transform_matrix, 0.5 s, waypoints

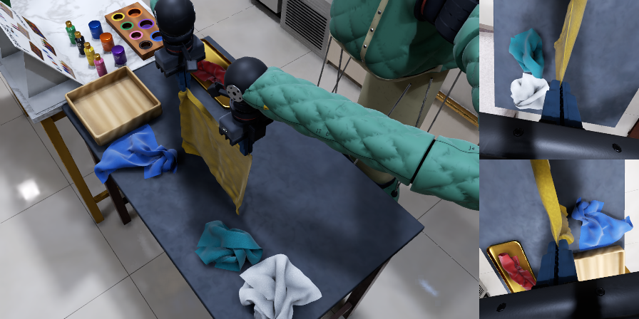R 698 -46 312, 0 -1 -100, 99 11 0, 2. L 669 204 312, 0 0 -100, -99 -12 0, 2. Base. Camera 992 712 1104, -30 -50 -81, -86 51 0
right matrix: -0.111 0.994 0.001 0.698 0.994 0.111 -0.005 -0.046 -0.005 0.000 -1.000 0.312; gripper: 0.002
left matrix: 0.115 -0.993 0.000 0.669 -0.993 -0.115 0.003 0.204 -0.003 0.000 -1.000 0.312; gripper: 0.002
base: 0.000 0.000 0.000

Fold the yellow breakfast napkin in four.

right matrix: -0.111 0.994 -0.007 0.665 0.994 0.111 -0.002 -0.052 -0.001 -0.007 -1.000 0.294; gripper: 0.005
left matrix: 0.116 -0.993 -0.009 0.636 -0.993 -0.116 -0.004 0.202 0.003 0.009 -1.000 0.304; gripper: 0.000
